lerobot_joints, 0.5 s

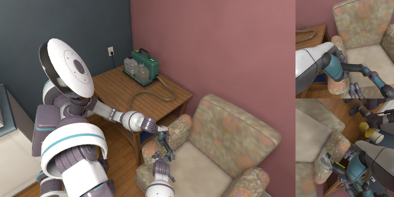R joints 52 69 -60 129 -118 30 43, 540 -153 762, 80 52 -30, -54 42 -73, 70, tips 21 13 153, 30 103 154, 6 104 154. L joints 55 16 -54 122 4 -106 90, 576 -85 791, 1 -33 -94, -88 -45 15, 25, tips 22 -32 153, 30 -80 154, 6 -75 154. Torso joints 420. Base. Camera 198 -586 1797, 32 66 -68, 90 -43 0
{"right_j1.pos": 52.0, "right_j2.pos": 69.2, "right_j3.pos": -60.2, "right_j4.pos": 128.9, "right_j5.pos": -117.5, "right_j6.pos": 30.5, "right_j7.pos": 43.4, "right_grip.pos": 59, "right_thumb_x.pos": 21.2, "right_thumb_y.pos": 12.9, "right_thumb_z.pos": 153.0, "right_index_x.pos": 29.5, "right_index_y.pos": 102.9, "right_index_z.pos": 154.3, "right_middle_x.pos": 5.6, "right_middle_y.pos": 103.6, "right_middle_z.pos": 154.1, "left_j1.pos": 54.7, "left_j2.pos": 15.6, "left_j3.pos": -53.5, "left_j4.pos": 121.9, "left_j5.pos": 3.9, "left_j6.pos": -106.1, "left_j7.pos": 90.2, "left_grip.pos": 21, "left_thumb_x.pos": 21.7, "left_thumb_y.pos": -31.8, "left_thumb_z.pos": 152.7, "left_index_x.pos": 29.7, "left_index_y.pos": -79.5, "left_index_z.pos": 154.3, "left_middle_x.pos": 6.2, "left_middle_y.pos": -75.2, "left_middle_z.pos": 153.9, "t1.pos": 420.3, "forward.pos": 0.0, "left.pos": 0.0, "turn_left.pos": 0.0}

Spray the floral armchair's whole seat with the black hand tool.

{"right_j1.pos": 53.3, "right_j2.pos": 63.9, "right_j3.pos": -60.7, "right_j4.pos": 123.3, "right_j5.pos": -113.4, "right_j6.pos": 28.4, "right_j7.pos": 38.2, "right_grip.pos": 59, "right_thumb_x.pos": 21.2, "right_thumb_y.pos": 12.8, "right_thumb_z.pos": 153.0, "right_index_x.pos": 29.5, "right_index_y.pos": 102.5, "right_index_z.pos": 154.3, "right_middle_x.pos": 6.4, "right_middle_y.pos": 103.7, "right_middle_z.pos": 154.1, "left_j1.pos": 54.7, "left_j2.pos": 15.6, "left_j3.pos": -53.5, "left_j4.pos": 122.0, "left_j5.pos": 3.9, "left_j6.pos": -106.2, "left_j7.pos": 90.1, "left_grip.pos": 9, "left_thumb_x.pos": 26.4, "left_thumb_y.pos": -66.7, "left_thumb_z.pos": 140.7, "left_index_x.pos": 29.6, "left_index_y.pos": -56.6, "left_index_z.pos": 146.1, "left_middle_x.pos": 6.5, "left_middle_y.pos": -66.0, "left_middle_z.pos": 150.3, "t1.pos": 420.3, "forward.pos": -0.1, "left.pos": 0.2, "turn_left.pos": 0.0}
